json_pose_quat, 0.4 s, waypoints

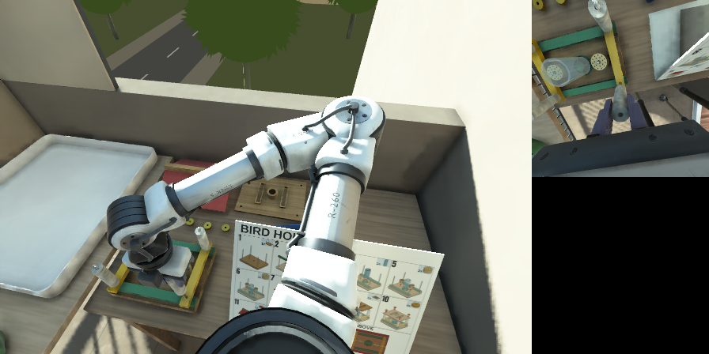R 434 224 178, 0 0 -100, -10 -100 0, 24. Base. Camera 249 7 717, 68 6 -73, 9 -100 0
{"arm": {"position": [0.434, 0.224, 0.178], "rotation": [0.002, -0.999, 0.048, 0.001], "gripper": 0.024}, "base": [0.000, 0.000, 0.000]}

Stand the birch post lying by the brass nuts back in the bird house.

{"arm": {"position": [0.434, 0.224, 0.130], "rotation": [0.003, -0.999, 0.049, 0.000], "gripper": 0.016}}
